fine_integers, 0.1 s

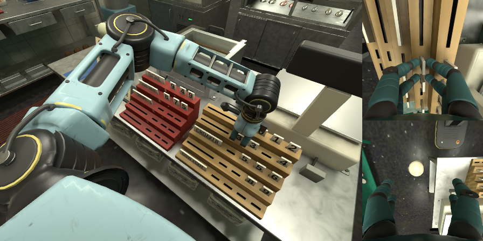R 376 -426 339, 0 0 -100, 0 100 0, 112, tips 19 -66 131, 19 66 131, -19 66 131, -19 -66 131. L 487 84 141, 20 1 -98, 98 0 20, 10, tips 19 13 131, 19 -13 131, -19 -13 131, -19 12 131. Base. Head 39 50. Camera 113 47 600, 50 40 -77, 63 -78 0
37561,-42604,33942,-1,-31395,-29,11170,1858,-6584,13116,1857,6569,13122,-1857,6569,13122,-1857,-6569,13122,48671,8433,14149,21141,21262,2270,957,1863,1302,13122,1857,-1275,13110,-1857,-1296,13097,-1857,1245,13095,0,0,0,6801,8741

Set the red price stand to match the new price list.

37549,-42590,33957,-1,-31392,-16,11170,1858,-6583,13117,1857,6567,13123,-1857,6567,13123,-1857,-6567,13123,48674,8398,13666,21128,21256,2280,967,1862,1282,13115,1857,-1292,13103,-1857,-1371,13082,-1857,1278,13106,4,-15,-2,6793,8739
